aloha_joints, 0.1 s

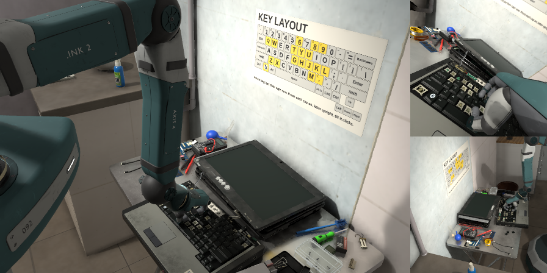R joints -52 75 114 -48 16, 316 364 30, -10 15 -98, 78 63 1, 15, tips 17 26 107, 17 68 107, 6 44 74. Torso joints 753. Base. Camera 387 -313 695, -4 86 -51, 100 5 0
[-0.903, 1.313, 1.983, -0.834, 0.285, 0.15, 0.017, 0.026, 0.107, 0.017, 0.068, 0.107, 0.006, 0.044, 0.074, 0.753, 0.000, 0.000, 0.000]

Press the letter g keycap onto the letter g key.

[-0.908, 1.280, 2.006, -0.778, 0.295, 0.15, 0.017, 0.026, 0.107, 0.017, 0.068, 0.107, 0.006, 0.044, 0.074, 0.753, 0.000, 0.000, 0.000]
